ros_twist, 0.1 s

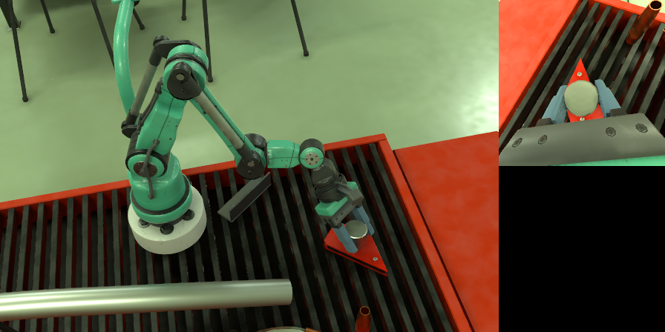R 330 -146 55, 35 -47 -81, -80 -60 0, 38. Camera 106 -731 973, 5 65 -76, 98 -17 -8

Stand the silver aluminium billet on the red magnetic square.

twist: {linear: {x: 0.001, y: -0.001, z: -0.037}, angular: {x: 0.00, y: 0.00, z: 0.00}}
gripper: {position: 0.032}
